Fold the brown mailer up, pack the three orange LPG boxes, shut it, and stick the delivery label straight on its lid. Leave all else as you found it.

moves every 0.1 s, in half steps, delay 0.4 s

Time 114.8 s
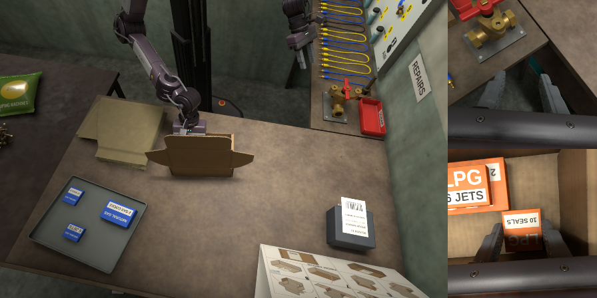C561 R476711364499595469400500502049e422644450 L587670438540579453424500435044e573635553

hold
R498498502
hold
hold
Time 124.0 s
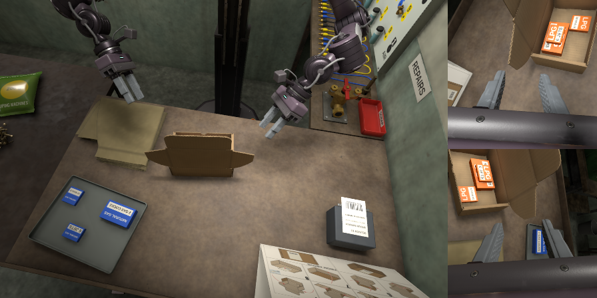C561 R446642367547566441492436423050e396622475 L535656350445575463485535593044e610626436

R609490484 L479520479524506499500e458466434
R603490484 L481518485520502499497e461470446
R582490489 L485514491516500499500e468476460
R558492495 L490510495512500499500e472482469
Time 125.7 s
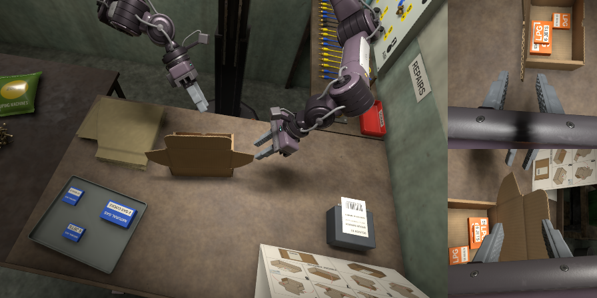C561 R491638358549567444499436423050e416627448 L529663339442581494501508600036e599612410

hold
L478526501510500499492e471488476
L460552500518500499488e450478459
L462546498514500499500e456480466
L476528499e475488481
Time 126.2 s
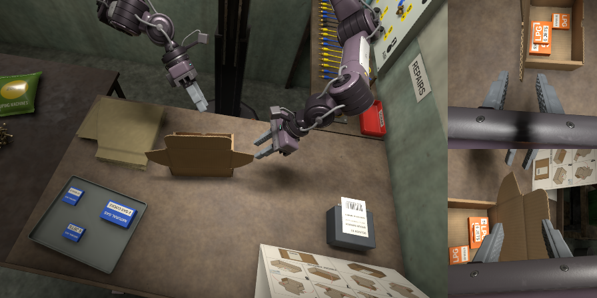C561 R491638358549567444499436423050e416627448 L529663339442581495501507600036e599612411

L490512505
hold
hold
L500498504500500500476
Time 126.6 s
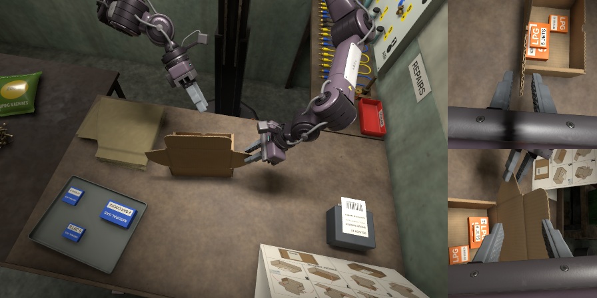C561 R491638358549567444498436423050e416627448 L522672338443582502501498600024e592609405

hold
hold
hold
hold
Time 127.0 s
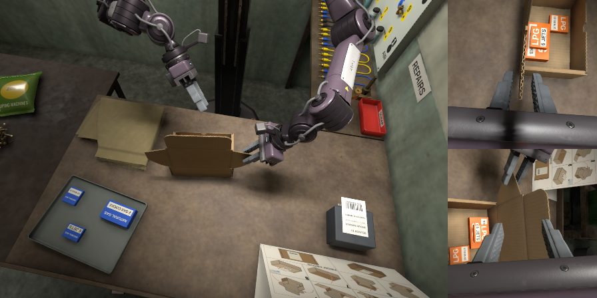C561 R491638358548567444499436423050e416627448 L522673339442582502501499600024e592609405

hold
L500498506496500500500
L499500512486500501500
L499500520476502499500
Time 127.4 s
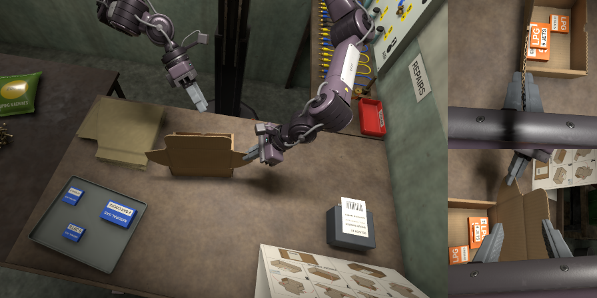C561 R491638358549567444498436423050e416627448 L522673339443582502501499600002e592609405

L501500524472502500500
R504502500 L501502522474500501500
R519524481 L499500514484500501500
R534548460
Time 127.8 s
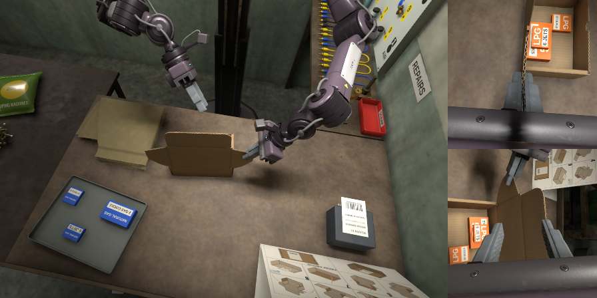C561 R491638358549567444498436423050e416627448 L522673341442581492502511599002e598612410

R536554456
R530542466
R515522485
R504508504
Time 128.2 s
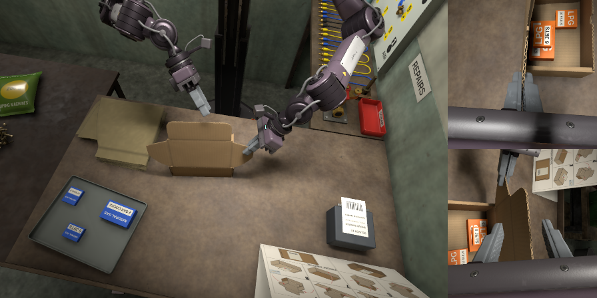C561 R495643354549567444499436423050e419629447 L522673344442580484502521598002e604614416

R499508522
R498514536
R499520546
R499526552
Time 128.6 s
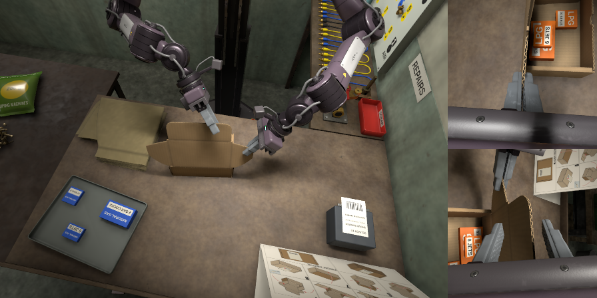C561 R500650349549567444499436423050e423630445 L522673343442580485502520598002e604614415

R499536550500500500500
R498544544
R498552532
R499556520
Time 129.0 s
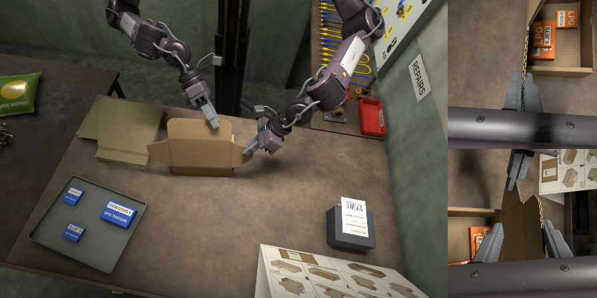C561 R500654359549566443498436424050e419633453 L522673344442580484502521598002e604614416

R498550506
R498542498
R498526498
hold
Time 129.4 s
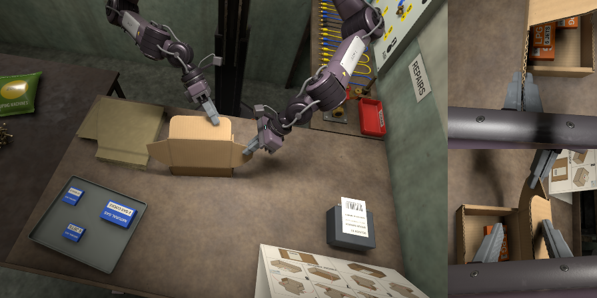C561 R500664364549566443498435424050e417636461 L522673344442580484502521598002e604614416

hold
hold
R485488517
R466472530
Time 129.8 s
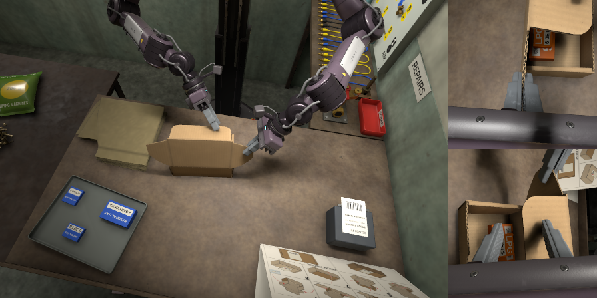C561 R500668363549566443498435424050e417636462 L522673343442580484502521598002e604614416

R438464536
R414466535
R397476526
R389488514
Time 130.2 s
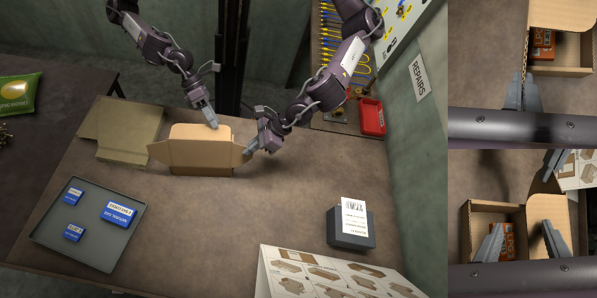C561 R495664367549566443498436424050e414635464 L522673343442580485502520598002e604614415

R386494500502500500500e458466530
R391498488506498498496
R404506463516498495500
R420510438526498495492
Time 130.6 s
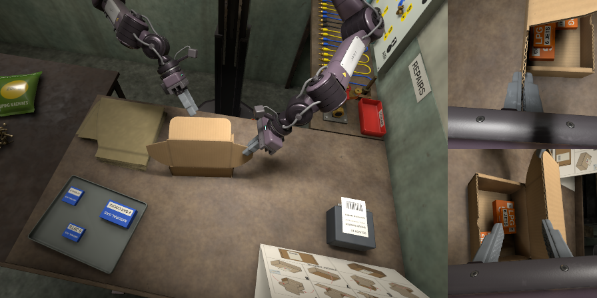C561 R472660372549567443498436423050e401628474 L522673343442580484502520598002e604614415

R440512425530496492500
R454512424530496492500e525454380
R465508440524496495500e524446396
R472504460516498497500
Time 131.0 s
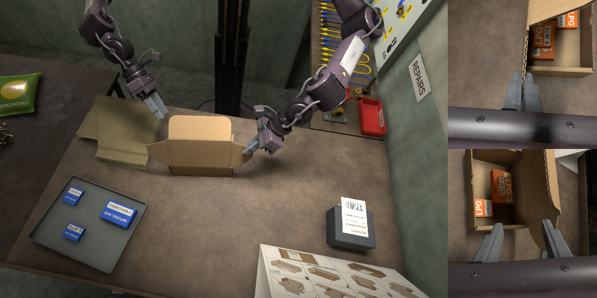C561 R454661364551571452498445417042e398622468 L522673344442580484502521598002e604614416

R485502481510500499500
R494500496504500502497
R498498504500500502497
R500498504498502500497
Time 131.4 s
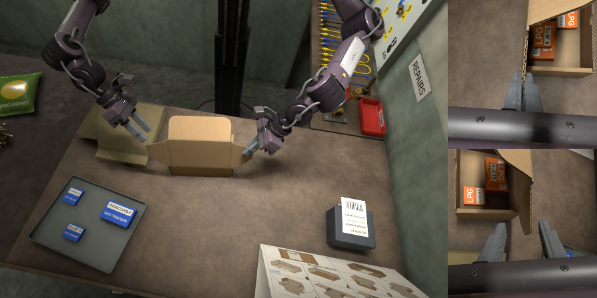C561 R445664349557576468498462408042e403613447 L522673343442580485502520598002e604614416

R500500502498502500497
R500500504500500500500
hold
R500498502
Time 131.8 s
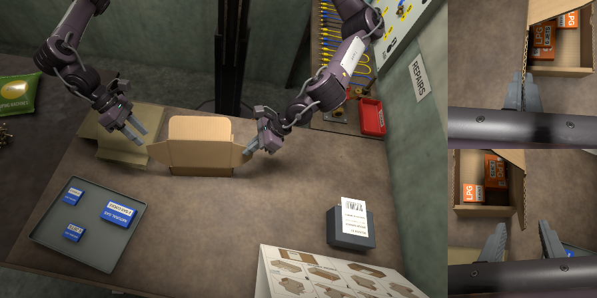C561 R445664349556576468498462407039e404612445 L522673343442580484502520598002e604614416

hold
hold
R510510497510502499496
R520524491520504499491
R525530487522504499500
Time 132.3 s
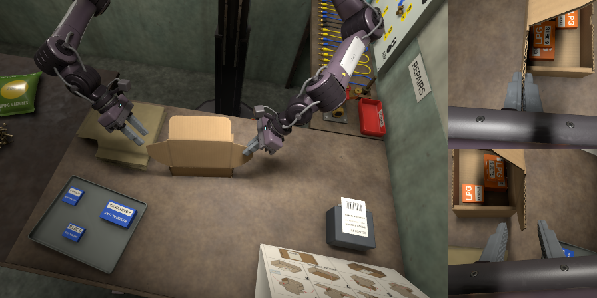C561 R445664349557576468498463407039e404612445 L522673343442580484502520598002e604614416

R525528489520502499485
R522524493512502499500
R518520497
R510514503
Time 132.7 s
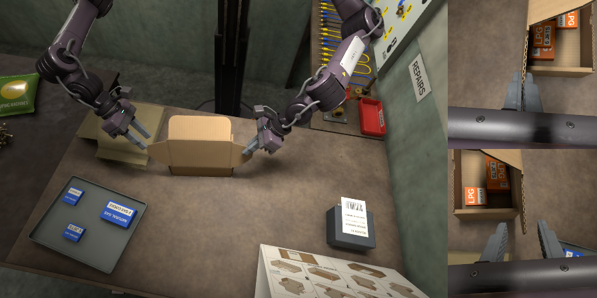C561 R448668346557579476495474404039e410609437 L522673343442580485502520598002e604614416

hold
R500498504
R500496504500500500476
hold
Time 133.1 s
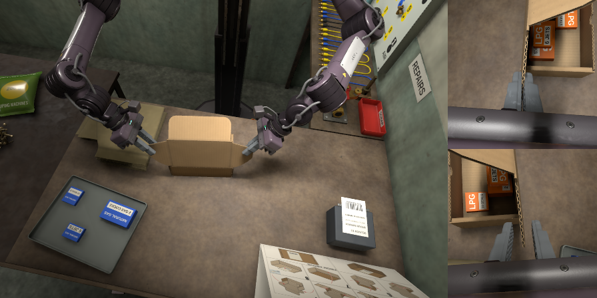C561 R452673345557580480495479402024e415608432 L522673343442580485502520598002e604614416

hold
hold
hold
hold
hold
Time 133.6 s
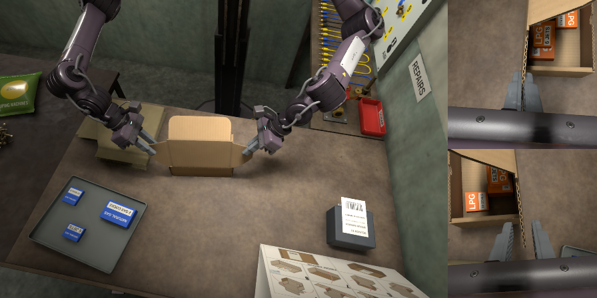C561 R452673345557580480495479402024e415608432 L522673343442580485502520598002e604614416

Le486516501
Le476532507
R500498504 Le470538510
Le466538510
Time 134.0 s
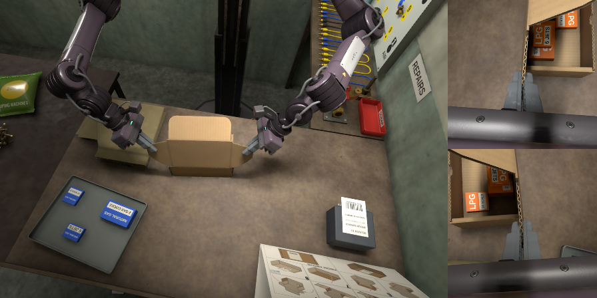C561 R452673345557580480495479402002e415608432 L522673343442580485502520598002e604614416

Le462538508
Le460536508
Le458534506
Le456530506
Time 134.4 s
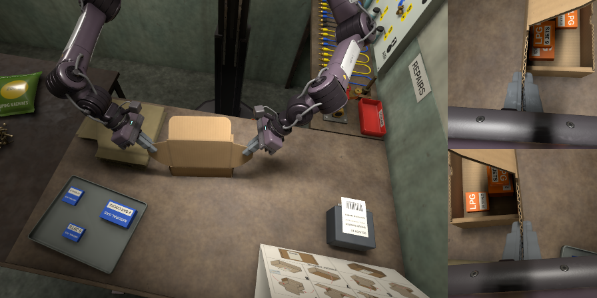C561 R452673345557580480495479402002e415608432 L522673343442580484502520598002e599621418

Le454528505
Le452524505
R500500506500506498500 L500498506500492502500
R501500510500518496500 L499500510500478504500
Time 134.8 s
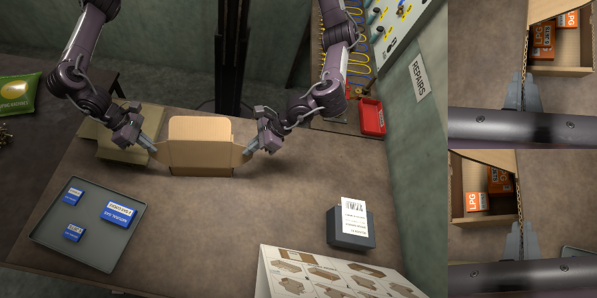C561 R452673345557580480495479402002e415608432 L522673343442580484502521598002e591629421

R503502516500526494500 L499500514498468506500e518522541
R503502518500532494500 L497502516498466508500e523522545
R505502518500534492500 L497502514500466508500e511522545
R505502516500534492500 L495500514500466508500
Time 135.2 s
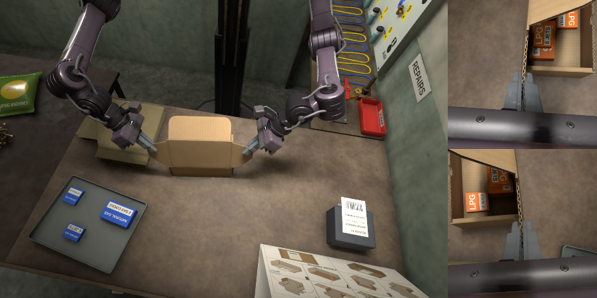C561 R452673345556579477488480403002e413611435 L522673344442579480494520598002e586635426

R507502514500534492500 L493500512500466508500
R507502514500534492500 L493502512500466508500
R509502514500534492500 L493500512500466508500
R509502512500534492500 L491500515500464508500
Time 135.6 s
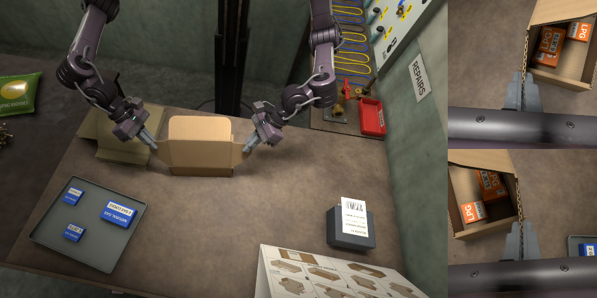C561 R453674348553577464466480408002e408620448 L521674347445576467471520594002e590640437

R511500511500534492500 L491500513500464508500
R511500511500534492500 L491500511500466508500
R511502509500534492500 L489500511498468508500
R513502509500532492500 L489500511498468508500
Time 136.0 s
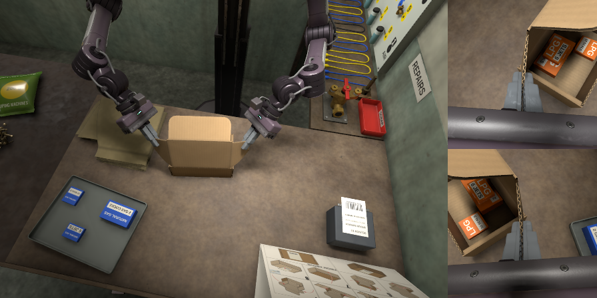C561 R454674351545573449439483422002e407627459 L520674349453573451443517580002e588645449

R513500509500534492500 L488500509500466508500
R513500509500534492500 L488500509500466508500e495504510
R514500507498532494500 L488500509500468508500e494502502
R514500507498532492500 L486498507500468508500e497498486
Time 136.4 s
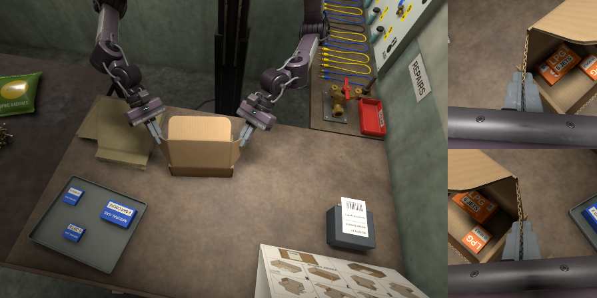C561 R456675352535571439422487439002e408632467 L518675351462571441425513565002e587647458

R514500505498534492500 L486498505498466508500e498496470
R514500503500532492500 L486500505500466508500e494496458
R514500503500532492500 L486498505500468508500e485496449
R514498503498534492500 L486498503500466508500
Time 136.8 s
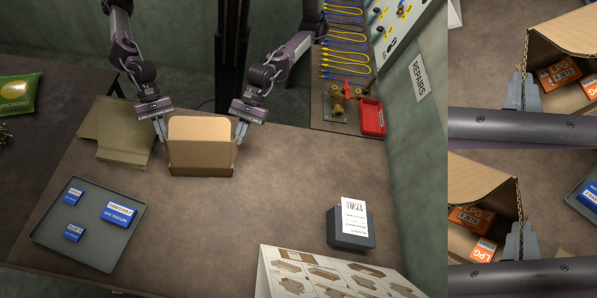C561 R458675354520569431407492465002e412637473 L515675353477569432408508540002e588647458

R514498503498532492500 L486498503500466508500
R514498501500532492500 L486498503500468508500
R512502505492526494500 L488502507492474506500
R507510514478512497500 L495510514478488503500
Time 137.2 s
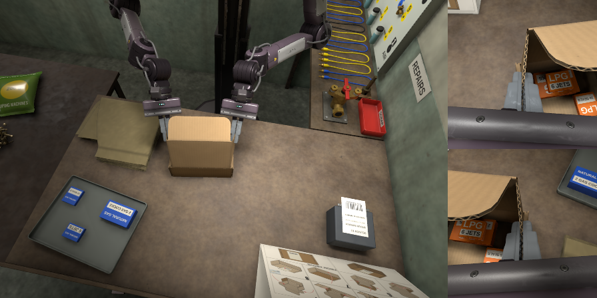C561 R461675354505569427400497491002e417640474 L513675354492568427401502513002e586645447

R503518520468500500500 L499516520470498502500
R503520524466498502500 L501520524466502502500
R501522522466500502500 L501522520466500500500
R501524518464500500500 L501524518464500500500
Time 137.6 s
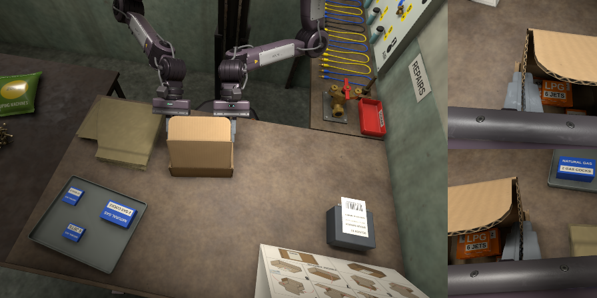C561 R464677355494563422401502510002e416639473 L511677355503563422400498495002e581643438

R501524516464500502500e517512509 L501524516464500502500
R501522514468500502500 L501522514468500502500
R501520512472500502500 L501520512472500502500e473512524
R501518510474500501500 L501518510474500501500e470514532
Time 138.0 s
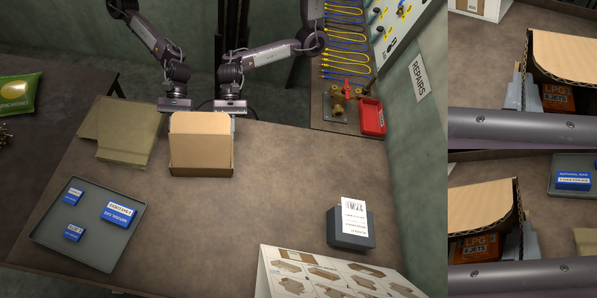C561 R464682360494539408400504508002e414639477 L511682359502539408400496496002e580645443

R502512508482500501500 L500512508482500501500e475510525
L500504506492500500500
R502500502
hold
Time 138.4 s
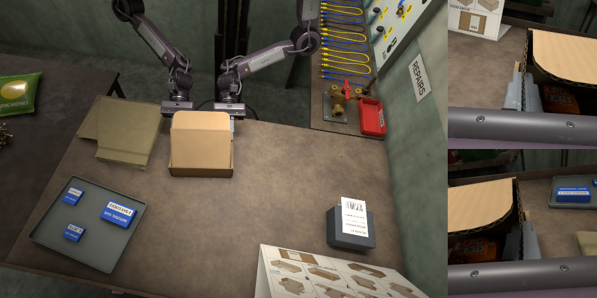C561 R463686362494517402400505507002e419642478 L511686361502517402400495497002e575648448

hold
hold
R502498502500500500522
hold
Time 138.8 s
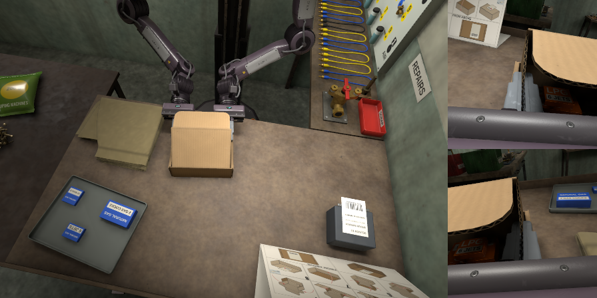C561 R464687362494514401400505507002e421643478 L511687362502514401400495497002e574648449

hold
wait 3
R500498506
R500492528500498502500
R493486550504494504504
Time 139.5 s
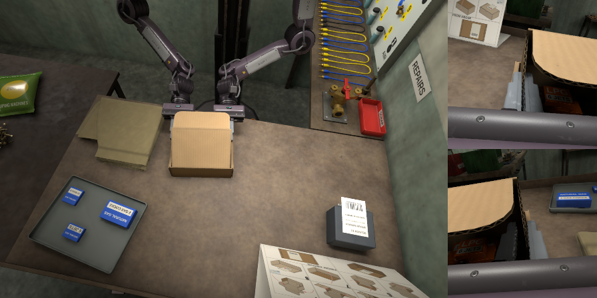C561 R464687362494514401400505507024e421643478 L511687362502514401400495497002e574648449

R469474556516480507500e415452549
R451460551525466511505e377410549
R456452537523456525500
R473452520520450539506
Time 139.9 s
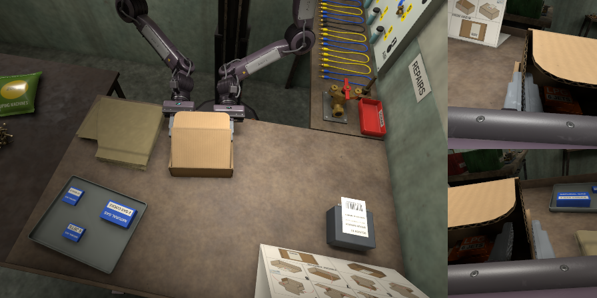C561 R463685370498518402400503503028e417641481 L511687362502514401400495497002e574648449

R492452506513450551500
R508454500503452558505
R516456497499454560500
R516456497499454560505
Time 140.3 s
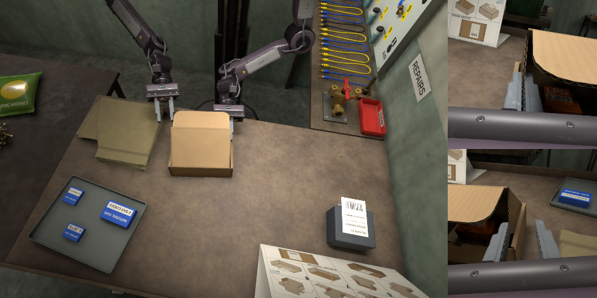C561 R454675376523537410407483469039e392619488 L510687362502515401400495497002e574648449

R516458497499454560500
R518460497497454558505
R530462496499454558500
R544466494499458554500
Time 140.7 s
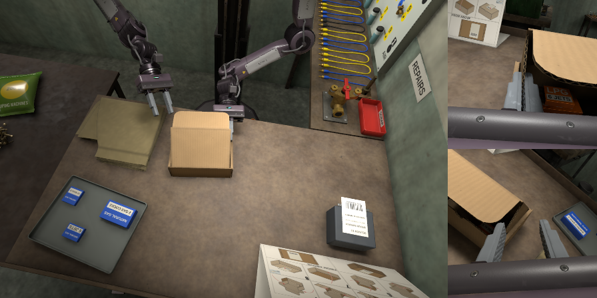C561 R457666375534550420440446441049e385607485 L510687362502515401400495497002e574648449

R570480492498468540500
R594498491501482524500
R604512490501492512500e550548419
R600522490500498504503
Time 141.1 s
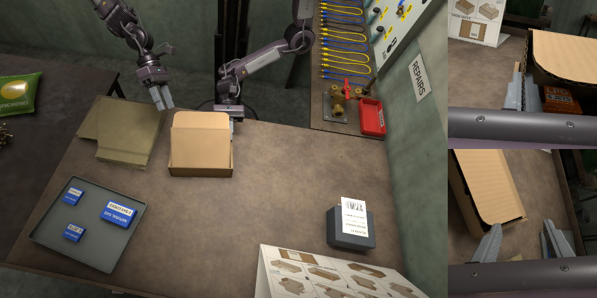C561 R464658374534563431489430430054e385604476 L510687362502515401400495497002e574648449

R570532492
R538534492 L502498502498500500522
R514524497
R504508502
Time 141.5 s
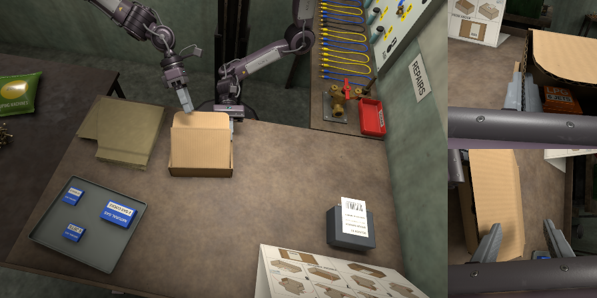C561 R486662371533567433499429429054e395614460 L511687362502515401400495497002e574649449

hold
hold
hold
L502498506
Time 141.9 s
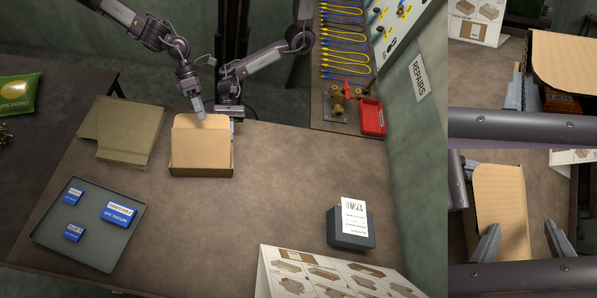C561 R488666370533567433499429429057e398617458 L511687362502514401400495497022e574649449

L502492530502502498500e509502526
L509486552506506496493e531502546
L535476552514518493500e590484535
L558468543522530493488e641460522
L565466520521542485500e659434519
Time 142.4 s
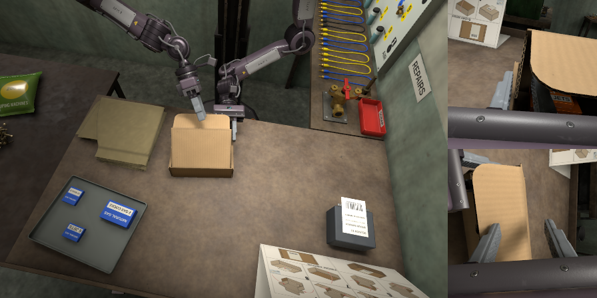C561 R488666370533567433499430429057e398617458 L510686364501514401400496498024e575649452

L560468493514554471491e651410510
L542472470506562462500e627396479
L524480457498566456500
L517486447491566454500
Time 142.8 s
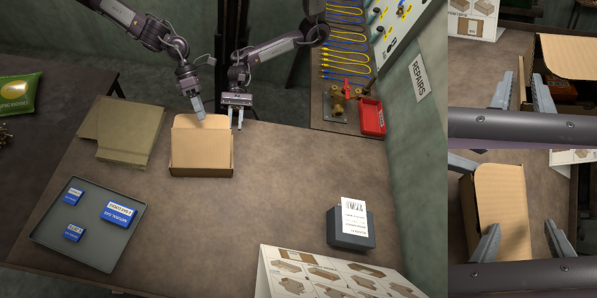C561 R488666370533567433498429429057e398617458 L519681373486527405401501514012e601641459

L519490445491566452497
L519490445491564452500
L519492445491564454495
L507504440494562460500
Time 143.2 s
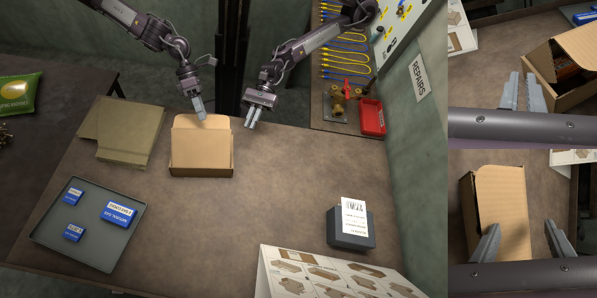C561 R489666370533567433499430429057e398617458 L527676364451540422428532561009e624618450

L488518431500558466500
L460532432509544477500
L433546440516524495500
L423556454516510503500
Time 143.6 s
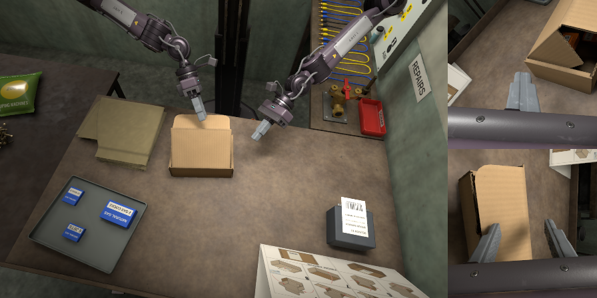C561 R489666370533567433499430429057e398617458 L531675351435555447479553582000e625609438

L428554468514504503500
L441546479508500502500
L449540489504500502500
L458536496
